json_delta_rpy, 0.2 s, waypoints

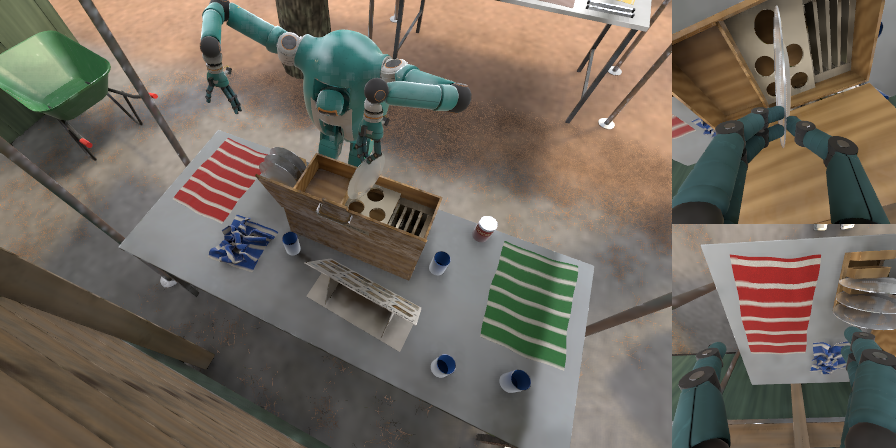R 340 -400 365, 19 0 -98, 0 100 0, 126, tips 0 -75 146, 12 74 147, -12 74 147. L 438 290 448, 31 5 -95, 37 91 17, 0, tips 0 9 144, 12 -6 146, -12 -6 146. Base. Camera 1177 551 1382, -43 -23 -87, -42 91 -3

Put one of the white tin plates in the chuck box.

{"left": {"position": {"x": 9.3, "y": 44.2, "z": -0.2}, "rotation": {"roll": 0.5, "pitch": 0.1, "yaw": 7.5}, "thumb": {"thumb_x": 0.0, "thumb_y": -25.0, "thumb_z": -14.0}, "index": {"index_x": 0.0, "index_y": 21.3, "index_z": -11.4}, "middle": {"middle_x": 0.0, "middle_y": 21.1, "middle_z": -11.3}}}
